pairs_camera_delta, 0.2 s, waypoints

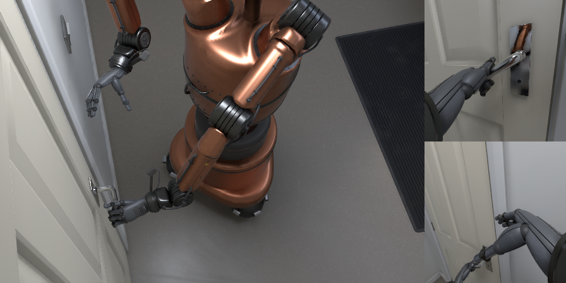R -268 -83 1398, 17 98 3, -88 17 -45, 81, tips 13 -10 103, 18 89 104, 3 90 105, -11 90 102. L -302 199 1581, -84 2 54, 45 -53 72, 0, tips 54 -81 65, 19 -43 64, 4 -45 65, -11 -51 78. Camera 2470, 4 -44 -90

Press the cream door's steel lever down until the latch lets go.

R: position x=-1 y=+0 z=+0 | L: position x=+3 y=-5 z=+11 rotation rx=+2.7 ry=+0.0 rz=+0.1 thumb thumb_x=+0 thumb_y=+0 thumb_z=+2 index index_x=+0 index_y=+1 index_z=-2 middle middle_x=+0 middle_y=+1 middle_z=-3 ring ring_x=+0 ring_y=+3 ring_z=-3
